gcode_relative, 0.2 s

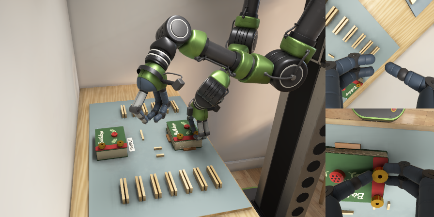R 389 29 879, 1 0 -100, -16 99 0, 14, tips 0 -18 128, 12 14 130, -12 14 130. L 618 267 1112, 12 18 -98, 75 63 21, 16, tips 0 17 129, 12 -16 131, -12 -16 131. Base. Camera 726 867 1484, -21 -85 -48, -97 23 1

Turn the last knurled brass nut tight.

T1 G91 G1 X0.0 Y0.0 Z0.3 A-0.3 B0.0 C-5.4 S0.4
T1 M100 (thumb) 0.0 -2.9 2.0
T1 M100 (index) 0.0 2.8 1.4
T1 M100 (middle) 0.0 2.0 1.6
T2 G91 G1 X0.3 Y0.2 Z-0.2 A0.0 B0.0 C0.0 S15.4
